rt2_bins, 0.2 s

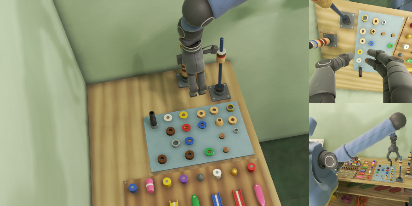R 623 -639 183, -1 1 -100, -15 99 1, 37, tips 0 -30 176, 15 29 178, -15 29 178. Base. Camera 696 201 1220, 5 -60 -80, -99 6 -11

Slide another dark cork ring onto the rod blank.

0 139 135 116 127 129 100 193 128 128 128 128 128 128 128 128 128 128 128 128
